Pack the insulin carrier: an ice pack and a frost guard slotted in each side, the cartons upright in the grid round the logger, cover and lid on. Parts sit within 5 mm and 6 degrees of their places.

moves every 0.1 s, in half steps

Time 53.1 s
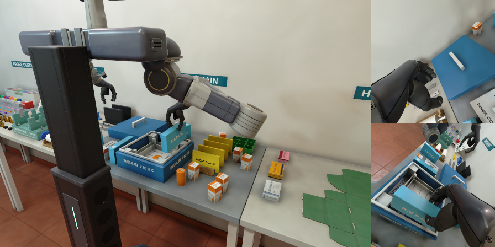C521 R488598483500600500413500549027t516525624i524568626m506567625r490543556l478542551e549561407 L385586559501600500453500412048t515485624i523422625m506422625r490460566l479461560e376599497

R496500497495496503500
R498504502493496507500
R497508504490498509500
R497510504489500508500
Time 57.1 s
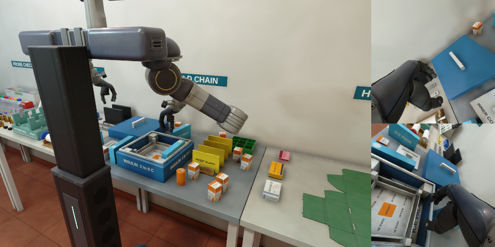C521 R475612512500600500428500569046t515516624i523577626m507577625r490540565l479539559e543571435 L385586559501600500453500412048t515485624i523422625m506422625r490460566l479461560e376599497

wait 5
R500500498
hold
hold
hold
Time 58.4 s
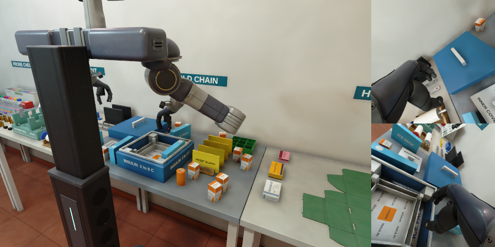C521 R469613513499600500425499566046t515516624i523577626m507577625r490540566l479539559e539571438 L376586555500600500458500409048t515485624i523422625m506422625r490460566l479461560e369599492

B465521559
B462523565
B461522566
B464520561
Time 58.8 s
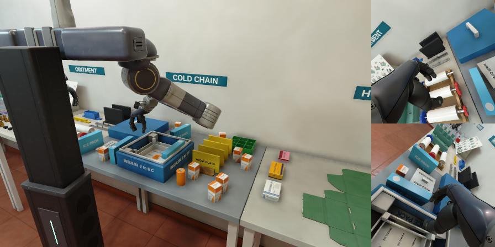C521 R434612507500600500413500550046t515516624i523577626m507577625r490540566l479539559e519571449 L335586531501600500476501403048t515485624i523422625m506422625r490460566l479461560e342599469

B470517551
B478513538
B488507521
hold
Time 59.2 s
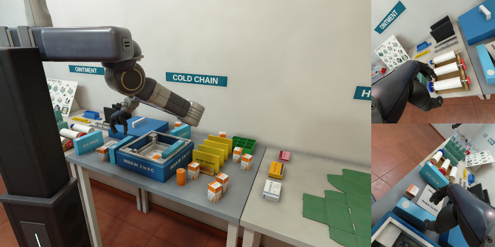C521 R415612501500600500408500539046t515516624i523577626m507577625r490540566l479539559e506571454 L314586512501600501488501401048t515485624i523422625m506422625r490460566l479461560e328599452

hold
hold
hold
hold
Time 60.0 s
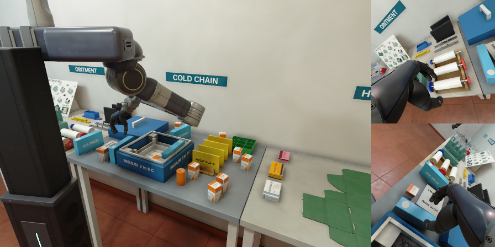C521 R416612502500600500408500539046t515516624i523577626m507577625r490540566l479539559e506571454 L314586513501600500488500401048t515485624i523422625m506422625r490460566l479461560e328599453

hold
R500514498
R501532496
R502548498500502500500
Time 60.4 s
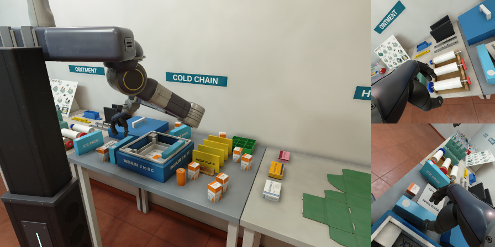C521 R416616502500600500408500539046t515516624i523577626m507577625r490540566l479539559e506573452 L315586514501600500488500401048t515485624i523422625m506422625r490460566l479461560e328599453

R504556501t500504500i500496500m500496500
R502548500t501508499i500495499m499496499
R500536498t500503500i500497500m500497500
R501520496t501509499i500495499m500496499
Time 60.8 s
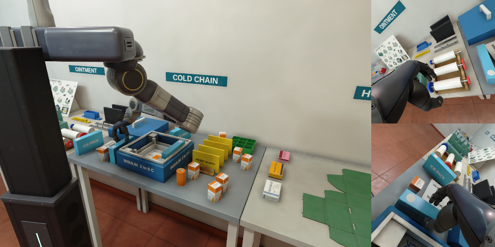C521 R416626502500600500408500540036t515522624i523572625m506574625r490540566l479539559e504577449 L315586514501600500488500401048t515485624i523422625m506422625r490460566l479461560e328599453

Rt501517496i499491498m500491498r500500497l501500498
Rt500498500i500501500m500500501r500500501l501500500
Rt499497501i500501500m500501501r500500501l500500501
Rt500509498i500495499m500496499r500500501l500501500
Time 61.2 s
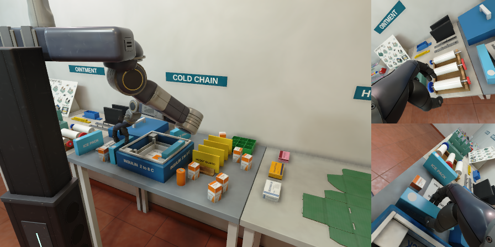C521 R416627502500600500408500540033t515523624i523571625m506572625r490540566l479539559e504577449 L315586514501600500488500401048t515485624i523422625m506422625r490460566l479461560e328599453

Rt502524493i499488497m499489496r500500497l500500498
Rt503532488i499483496m499485494l501500497
Rt503530489r500500497l501500497
Rt503530489i498483496m500485495r500500497
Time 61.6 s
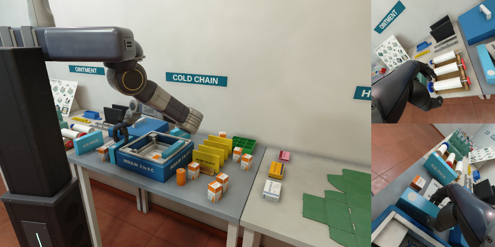C521 R416627502500600500408500540027t515527623i524569625m506569624r490540563l479539557e504577449 L315586514501600500488500401048t515485624i523422625m506422625r490460566l479461560e328599453

Ri498483495r500500497l500500498
Rr500500497l500500498
Rt503531488i498484495r500500497l500500498
R500496498
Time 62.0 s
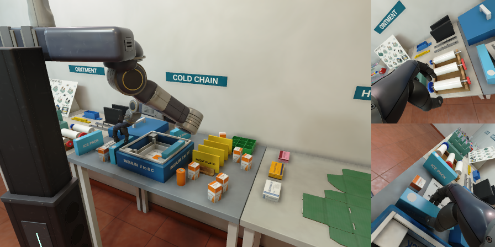C521 R416627502500600500408500540027t515526624i524568625m507569625r490540559l479539554e504577449 L315586514501600500488500401048t515485624i523422625m506422625r490460566l479461560e328599453

R500484498r500501498l500501498
R500464498
R500438498e511474520
R503416496t504531488r499501499l500501499e514464527
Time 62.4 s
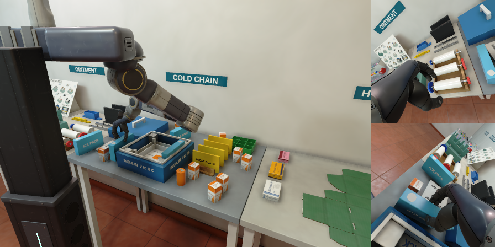C521 R416620502500600500408500540027t515526624i523568625m507569625r491541557l479540552e505575451 L315586514501600500488500401048t515485624i523422625m506422625r490460566l479461560e328599453

R508402499e516460527
R514398500500502500500e516458525
R522400500500504500500r500501499l500501499e519456519
R534408502500504500500e523456510
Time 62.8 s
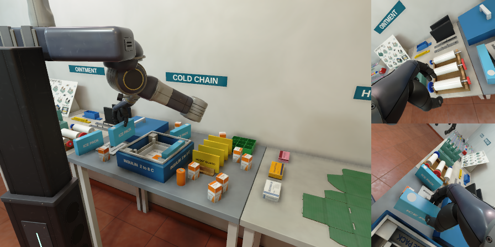C521 R419599503500600500409500541027t515526624i523568625m507569625r490542557l478541551e509566455 L315586514501600500488500401048t515485624i523422625m506422625r490460566l479461560e328599453

R560432506500506500500e531468483
R580460509500510500500e536484455
R582496507500510500500e528502442
R570526505500508500500e518514442
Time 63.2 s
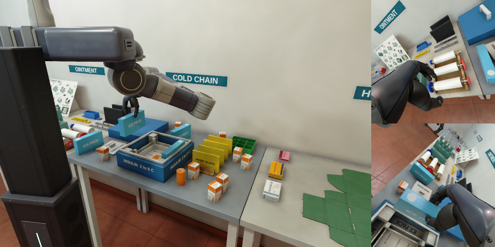C521 R435590505500600500412500547027t515526624i523568625m507569625r490542556l478542551e516562447 L315586514501600500488500401048t515485624i523422625m506422625r490460566l479461560e328599453

R542538503e507520459
R518532501500502500500e499516480
R502518498
hold
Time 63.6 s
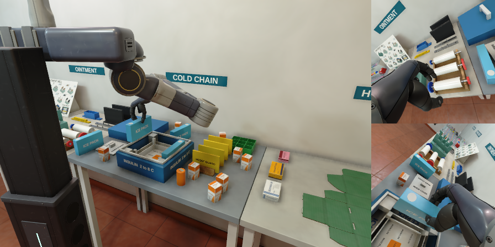C521 R441598505499600500413499549027t515526624i523568625m507569625r490542556l478542551e516566440 L315586514501600500488500401048t515485624i523422625m506422625r490460566l479461560e328599453

R498496498
hold
R500496498
R502502500498502502500
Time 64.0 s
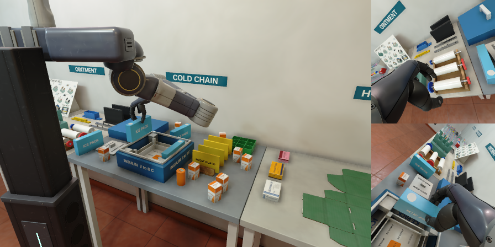C521 R440598505500600500413500549027t515526624i523568625m507569625r490542556l478542551e516566441 L315586514501600500488500401048t515485624i523422625m506422625r490460566l479461560e328599453

R504508501493504503500
R504512501491504505500
R504514501491502507500
R504522501491500507500
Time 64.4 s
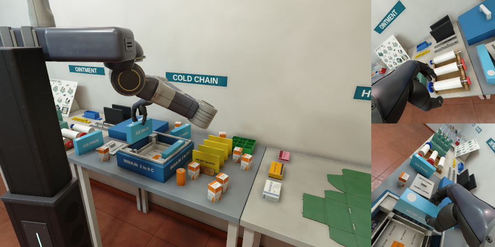C521 R441601506496600494414499551027t515526624i523568625m507569625r490542556l478542551e516567440 L315586514501600500488500401048t515485624i523422625m506422625r490460566l479461560e328599453

R504528503493500505500
R500524500
R500518500
R503510507
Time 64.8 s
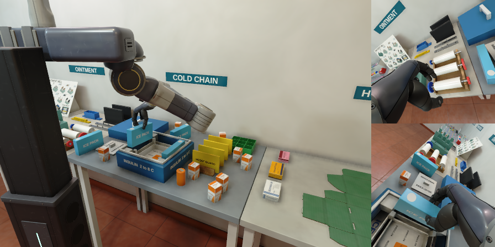C521 R442607506494599491414499551027t515526624i523568625m507569625r490542556l478542551e514570439 L315586514501600500488500401048t515485624i523422625m506422625r490460566l479461560e328599453

R504504511
R501508504502500500500
R499514496506502499500
R496518487512502498500e499512471
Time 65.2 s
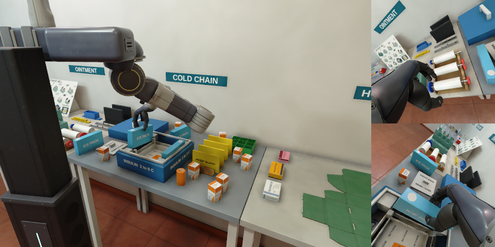C521 R442610507494600493414498551027t515526624i524568625m507569625r490542556l478542551e513572438 L315586514501600500488500401048t515485624i523422625m506422625r490460566l479461560e328599453

R495520483517500497500e500514465
R494520485513500494500e498512477
R493520491507500493500e495508491
R496524497503500494500e494506499
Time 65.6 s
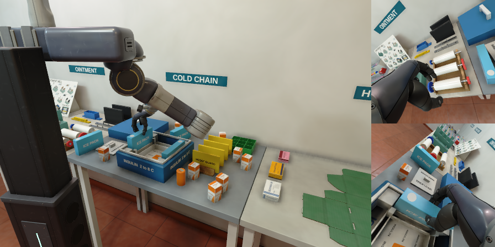C521 R441615505498600502414497551027t515526624i524568625m507569625r490542556l478542551e512575433 L315586514501600500488500401048t515485624i523422625m506422625r490460566l479461560e328599453

R498530498501500496500e494508501
R498526498498500498500
R498516498
hold
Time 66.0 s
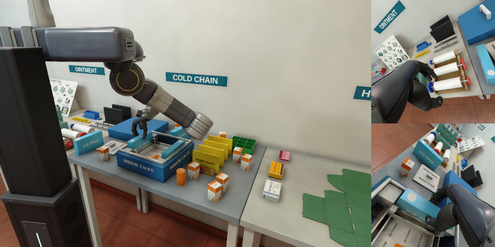C521 R440621505500600501414499551027t515527624i524568625m507569625r490542556l478542551e511576433 L315586514501600500488500401048t515485624i523422625m506422625r490460566l479461560e328599453

hold
hold
R500496498
R500500498t504524492i499487496m499489496r500501500
R500502498t501508498i499496499m500496499
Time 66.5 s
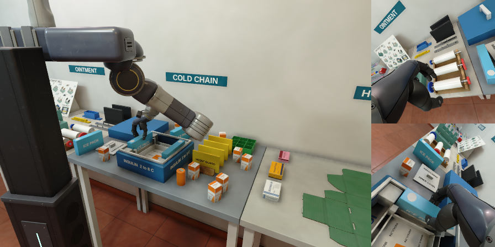C521 R441622505500600501414499551027t515526624i524568625m507569625r490542556l478542551e511576432 L315586514501600500488500401048t515485624i523422625m506422625r490460566l479461560e328599453

R500502498t500499500i500501500m500501500r500499500
Rt499498500i500502500m500502500r500499500
R500496498t500498500i500504500m500504500
R500482498t500497500i500504500m500504500
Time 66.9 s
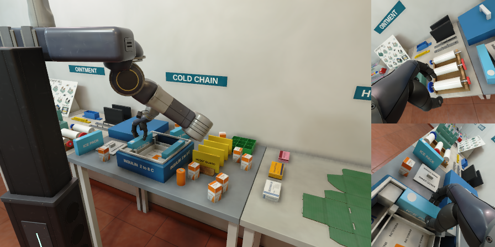C521 R441622505500600501414499551033t515524624i524571625m507571625r490542556l478542551e511577432 L315586514501600500488500401048t515485624i523422625m506422625r490460566l479461560e328599453

R504468501t500494500i500505500m500505500r500499502l500498504
R523464518500502500500t500495500i500503500m500502500r500499506l500499503
R547470538500504500500m500502500l501498506
R566484555500504500500l501500503
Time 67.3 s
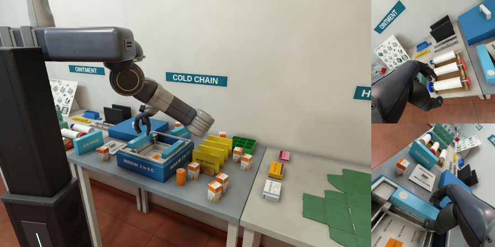C521 R446615510500600501415499553042t515518624i524575625m507575625r490541561l478540554e513573435 L315586514501600500488500401048t515485624i523422625m506422625r490460566l479461560e328599453

R576494567498504500500t500499500i500501500r500500502l500500503
R580498570498506500500m499500500r500500502l500500502e507476534
R578500569500506500500m499500500r500500502e505476533
R578498567502506498500r500500502e500478536
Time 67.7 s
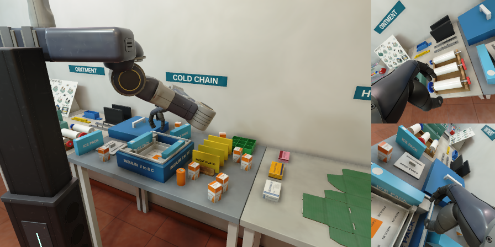C521 R463615525500600500417500556043t515518624i524576625m506576625r490541564l478540558e514568442 L315586514501600500488500401048t515485624i523422625m506422625r490460566l479461560e328599453

R580498568500506498500t500499500i500501500m500501500r500500502l500500501e495478542
R580498568500506500500r500500502e492478547
R578500569500506500500e488476551
R575500565500506498500l501499501e485472554
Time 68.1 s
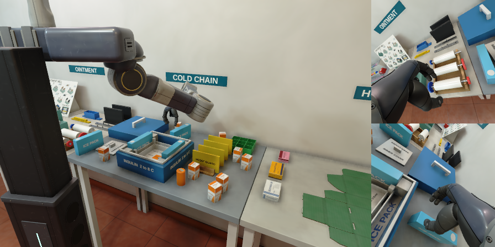C521 R481615541500600500419500559045t515517624i524577625m506577625r490540566l478540559e513563452 L315586514501600500488500401048t515485624i523422625m506422625r490460566l479461560e328599453

R567500560500506498500
R550504543
R531508523502504500500
R515506508
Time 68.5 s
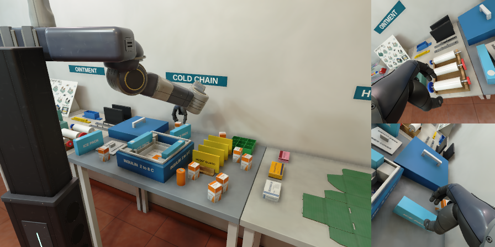C521 R492616551500600500421500562045t515517624i524577625m506577625r490540566l479539560e509559461 L315586514501600500488500401048t515485624i523422625m506422625r490460566l479461560e328599453

hold
R500498498500500498500
hold
R498500498
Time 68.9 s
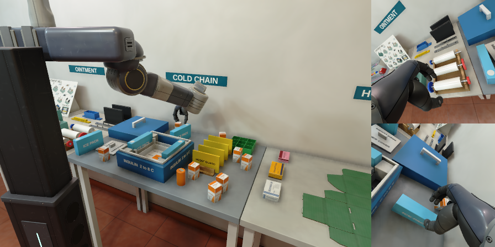C521 R493616551500600500422500562045t515517624i524577625m506577625r490540566l479539560e509559461 L315586514501600500488500401048t515485624i523422625m506422625r490460566l479461560e328599453

R498512498
R498524498
R496534497
R498540498t500504500i500496500m500496500
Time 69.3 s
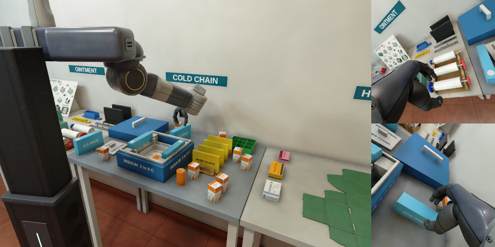C521 R492621551500600500422500562045t515517624i524577625m506577625r490540566l479539560e507561462 L315586514501600500488500401048t515485624i523422625m506422625r490460566l479461560e328599453

R498538498i500498500m500498499
R498528498t501515498i499493499m500493498r500500498l500500498
R498514498t500503500i500498500m500498500r499500500l500500499
Rt501512498i499493499m500493499r500500498l500500498
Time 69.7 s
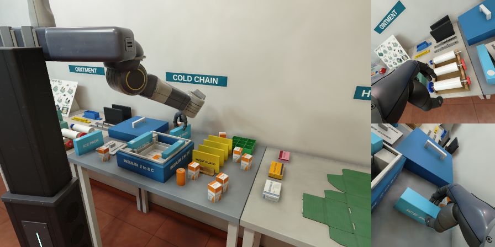C521 R492627551500600500422500562031t515526623i523572625m506572624r490540565l479539558e505564463 L315586514501600500488500401048t515485624i523422625m506422625r490460566l479461560e328599453

Rt500495501i500501501m500501501r500500501l500500501
Rm500501501
Rt500508498i500496499m500496499r500500501
Rt502524493i499488497m500489496r500500497l500501498
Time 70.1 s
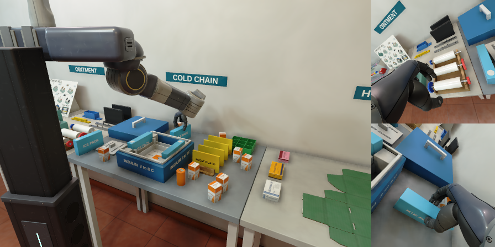C521 R492627551500600500422500562033t515523624i523571625m506571625r490540566l479539559e505564463 L315586514501600500488500401048t515485624i523422625m506422625r490460566l479461560e328599453

Rt503533488i499484495m499484494l501500497
Rt503530489r500500497l501501497
Ri498484496m499485495r500500497l501501498
Ri498485496l500500498
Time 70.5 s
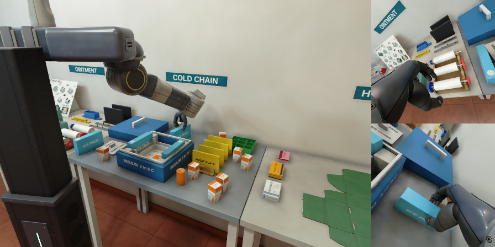C521 R492627551500600500422500562027t515527623i523569625m506569624r490540562l479540556e505564463 L315586514501600500488500401048t515485624i523422625m506422625r490460566l479461560e328599453

Rt503530489r500500497l500500498
Rr500500497l500500498
hold
Rr500501498l500501498
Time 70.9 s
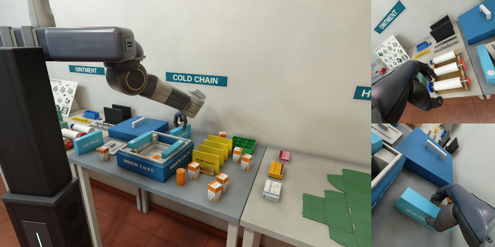C521 R492627551500600500422500562027t515527624i523569625m506569625r490541558l479541553e505564463 L315586514501600500488500401048t515485624i523422625m506422625r490460566l479461560e328599453

hold
R498496498
Rr499501498l500501499
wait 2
R498480498r500502499
R496458497
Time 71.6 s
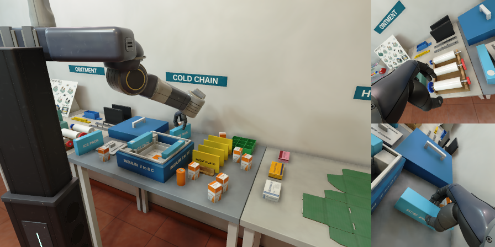C521 R492625551500600500422500562027t515527624i523569625m506569625r490543556l478542551e505564462 L315586514501600500488500401048t515485624i523422625m506422625r490460566l479461560e328599453

R497430495500502500500e523470494
R497408491500506500500e531464487
R495396483500514500500e536466476
R490398476500522500500e536470465
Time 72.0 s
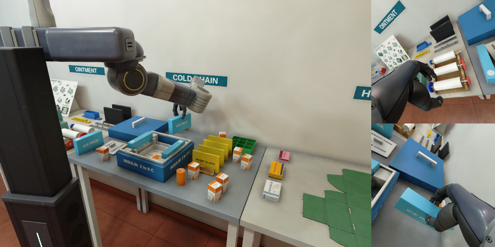C521 R491606549501600500427501568027t515527624i523569625m506569625r490543556l478542551e512557458 L315586514501600500488500401048t515485624i523422625m506422625r490460566l479461560e328599453

R487420469500530500500e533480459
R483444467500534500500e527490456
R483468465500536500500e523494457
R483484467500536502500e519496460
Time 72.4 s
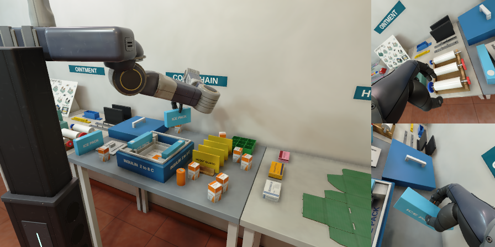C521 R488596543501600500447501585027t515527624i523569625m506569625r490543556l478542551e519554448 L315586514501600500488500401048t515485624i523422625m506422625r490460566l479461560e328599453

R483492465500538502500
R483496465500538500500
R483496465500536500500
R483496465500536502500
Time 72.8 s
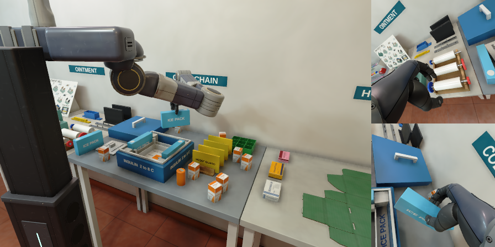C521 R485596535501600500472500596027t515527624i523569625m506569625r490543556l478542551e522555440 L315586514501600500488500401048t515485624i523422625m506422625r490460566l479461560e328599453

R483496465500536502500
R485496465500536500500e502502486
R485496467500538500500e501502492
R483496465498538500500e499508496
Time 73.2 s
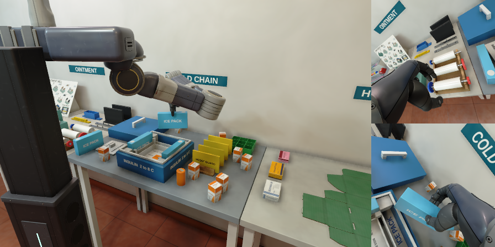C521 R482596528500600500500500600027t515527624i523569625m506569625r490543556l478542551e522557435 L315586514501600500488500401048t515485624i523422625m506422625r490460566l479461560e328599453

R483496465498538500500e498510500
R485496465500536500500e495512503
R485498465500536500500e492512509
R485496467500536502500e492512513
